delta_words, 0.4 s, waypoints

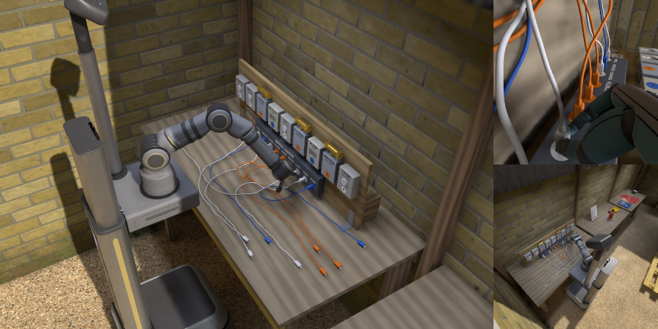R 177 1253 1494, 63 68 37, -51 0 86, 3, tips 14 28 104, 13 48 105, 6 38 53. Base. Camera 1318, -1 63 78, 100 1 0

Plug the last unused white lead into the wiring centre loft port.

R right 8 away 5 tipaway 0 close 3t503526488i506472485m500500501 B500500500
